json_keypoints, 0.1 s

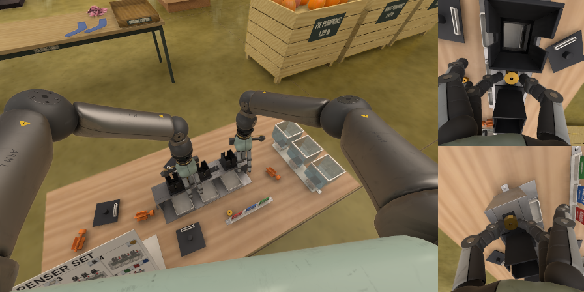R 591 -166 149, -2 1 -100, -100 -5 2, 17, tips 0 -19 144, 23 84 143, 0 16 146, -23 78 145. L 502 76 150, -1 1 -100, 94 34 0, 27, tips 0 23 145, 23 -79 144, 0 -21 147, -23 -79 144. Base. Camera 132 -8 865, 59 -7 -80, -12 -99 0
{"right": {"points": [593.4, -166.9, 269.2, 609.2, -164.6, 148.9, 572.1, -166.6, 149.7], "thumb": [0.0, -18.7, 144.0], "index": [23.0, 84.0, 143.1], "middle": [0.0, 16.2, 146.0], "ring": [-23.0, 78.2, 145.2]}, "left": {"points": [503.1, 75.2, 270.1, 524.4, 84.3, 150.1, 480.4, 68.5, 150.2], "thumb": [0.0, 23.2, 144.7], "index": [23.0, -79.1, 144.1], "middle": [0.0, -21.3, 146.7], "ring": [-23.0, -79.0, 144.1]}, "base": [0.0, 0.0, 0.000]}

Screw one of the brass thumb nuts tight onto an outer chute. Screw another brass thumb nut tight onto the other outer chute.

{"right": {"points": [592.4, -168.6, 270.1, 600.8, -166.9, 149.9, 578.5, -167.9, 150.4], "thumb": [0.0, 12.0, 126.8], "index": [23.0, 88.7, 139.8], "middle": [0.0, -27.2, 116.5], "ring": [-23.0, 77.8, 145.3]}, "left": {"points": [503.3, 75.3, 270.5, 524.5, 84.2, 150.4, 480.4, 68.3, 150.5], "thumb": [0.0, 22.7, 144.6], "index": [23.0, -91.7, 137.1], "middle": [0.0, -20.9, 146.7], "ring": [-23.0, -93.1, 136.6]}}
